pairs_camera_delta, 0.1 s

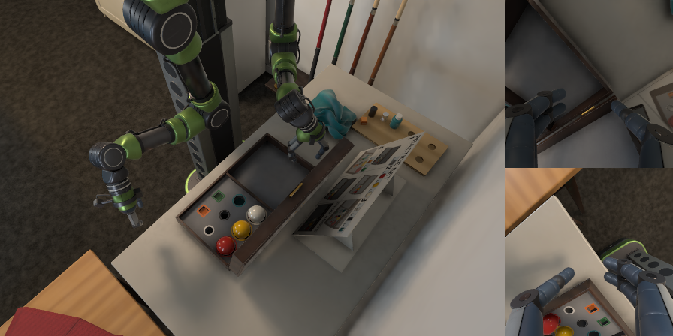R -350 140 1074, 3 51 86, -31 -82 49, 42, tips 0 -30 145, 12 29 146, -12 29 146. L 181 -41 1180, 0 61 79, 100 -1 1, 65, tips 0 41 145, 12 -40 147, -12 -41 147. Base. Camera 1120, -3 -50 -86

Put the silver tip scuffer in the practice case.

R: position x=+0 y=+0 z=+0 rotation rx=+0.0 ry=-0.1 rz=+0.0 grip=+1 thumb thumb_x=+0 thumb_y=-1 thumb_z=+0 index index_x=+0 index_y=+0 index_z=+0 middle middle_x=+0 middle_y=+0 middle_z=+0 | L: position x=+55 y=-44 z=+23 rotation rx=+1.3 ry=-2.7 rz=-5.4 grip=+1 thumb thumb_x=+0 thumb_y=+1 thumb_z=+0 index index_x=+0 index_y=-1 index_z=+0 middle middle_x=+0 middle_y=+0 middle_z=+0 | base forward=+0 left=+0 turn_left=+0.0
